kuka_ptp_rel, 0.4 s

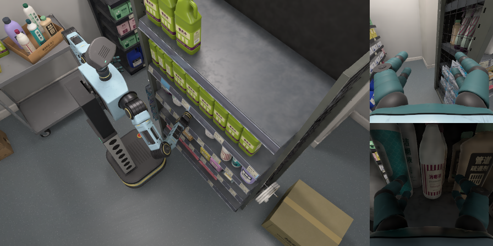R joints -11 50 -29 102 75 27 57, 517 -259 96, 97 25 0, 25 -97 0, 89, tips 19 -53 131, 19 52 131, -19 53 131, -19 -53 131. L joints -7 92 -85 111 70 85 72, 268 365 106, 94 -34 0, -34 -94 0, 89, tips 18 52 131, 19 -52 131, -19 -52 131, -19 52 131. Torso joints 733. Base. Camera -178 -1009 1655, 28 38 -88, 77 -64 -3

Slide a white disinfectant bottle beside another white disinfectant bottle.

R: PTP_REL {A1 8.35, A2 -5.21, A3 -2.07, A4 -6.27, A5 -1.01, A6 -4.50, A7 0.06}
R: GRIP(89.6)
L: GRIP(88.0)
